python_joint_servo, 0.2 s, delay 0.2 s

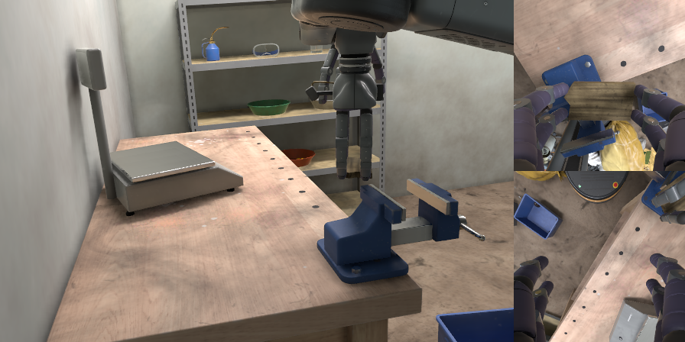R joints 103 26 -86 97 102 -98 -18, 617 7 278, 0 0 -100, 0 100 0, 151, tips 22 -87 176, 22 87 176, -22 87 176, -22 -87 176. L joints 126 65 -125 119 -78 81 -6, 475 201 174, 2 0 -100, 57 -82 1, 97, tips 22 61 176, 22 -56 176, -22 -61 176, -22 61 176. Torso joints 673. Camera -66 954 447, 71 -64 -29, -68 -73 -6
right.servo_j([1.790, 0.455, -1.502, 1.687, 1.789, -1.710, -0.318])
right.gripper.move(0.151)
right.move_thumb(0.022, -0.087, 0.176)
right.move_index(0.022, 0.087, 0.176)
right.move_middle(-0.022, 0.087, 0.176)
right.move_ring(-0.022, -0.087, 0.176)
left.servo_j([2.204, 1.127, -2.177, 2.076, -1.368, 1.421, -0.105])
left.gripper.move(0.097)
left.move_thumb(0.022, 0.061, 0.176)
left.move_index(0.022, -0.056, 0.176)
left.move_middle(-0.022, -0.061, 0.176)
left.move_ring(-0.022, 0.061, 0.176)
torso.move(0.673)

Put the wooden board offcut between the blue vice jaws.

left.servo_j([2.191, 1.245, -2.133, 2.306, -1.411, 1.471, 0.323])
left.gripper.move(0.083)
left.move_thumb(0.022, 0.056, 0.176)
left.move_index(0.022, -0.047, 0.176)
left.move_middle(-0.022, -0.053, 0.177)
left.move_ring(-0.022, 0.052, 0.176)
